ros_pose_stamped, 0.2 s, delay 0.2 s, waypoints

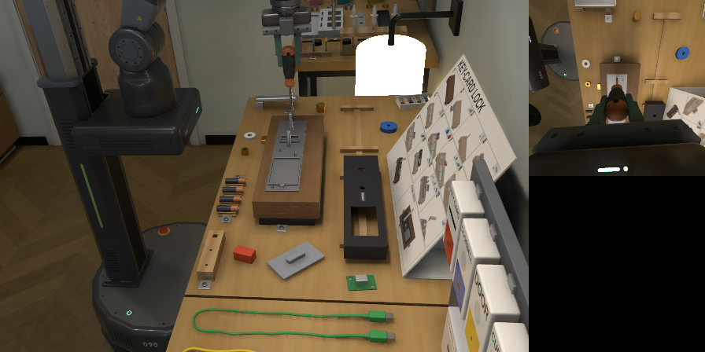R 460 -73 239, 0 0 -100, 100 9 0, 31. Camera 584 -1263 721, -14 81 -56, 99 12 -8
pose: {position: {x: 0.4598, y: -0.0732, z: 0.2386}, orientation: {x: 0.674, y: 0.739, z: 0.001, w: 0.001}}
gripper: {position: 0.0310}

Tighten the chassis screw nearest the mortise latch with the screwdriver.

pose: {position: {x: 0.4595, y: -0.0731, z: 0.2359}, orientation: {x: 0.929, y: 0.370, z: -0.001, w: 0.002}}
gripper: {position: 0.0216}
